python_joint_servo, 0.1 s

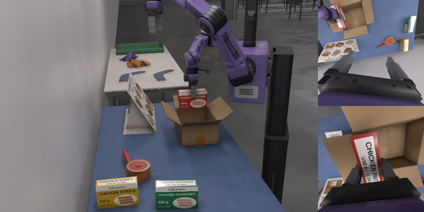R joints 104 32 78 125 -54 -95 96, 349 -47 221, 0 0 -100, -39 92 0, 53. L joints 160 28 46 67 26 -151 89, 453 245 621, 0 0 -100, 0 100 0, 94. Torso joints 772. Base. Camera -24 1713 822, 29 -89 -35, -95 -30 -4
right.servo_j([1.820, 0.567, 1.359, 2.181, -0.935, -1.661, 1.678])
right.gripper.move(0.053)
left.servo_j([2.796, 0.480, 0.810, 1.161, 0.455, -2.637, 1.554])
left.gripper.move(0.094)
torso.move(0.772)
base.move(0.000, 0.000, 0.000)

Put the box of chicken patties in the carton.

right.servo_j([1.788, 0.560, 1.337, 2.179, -0.991, -1.636, 1.676])
right.gripper.move(0.043)
left.servo_j([2.797, 0.481, 0.809, 1.161, 0.455, -2.637, 1.554])
